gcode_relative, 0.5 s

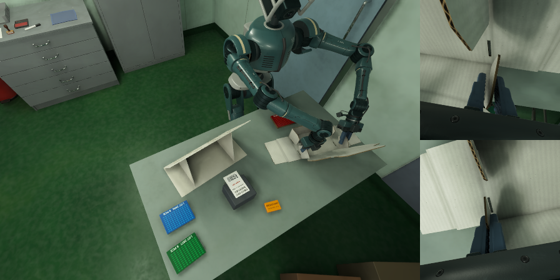R 552 -33 60, -9 1 -100, 16 99 -1, 2. L 599 206 51, 44 -32 -84, 40 91 -14, 15. Base. Camera 852 -729 988, -50 24 -83, 41 91 1

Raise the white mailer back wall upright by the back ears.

T1 G91 G1 X-20.2 Y3.1 Z-15.6 A-4.4 B-25.3 C1.1 S0.2
T2 G91 G1 X-30.3 Y-3.9 Z-6.4 A9.3 B3.8 C13.1 S15.2
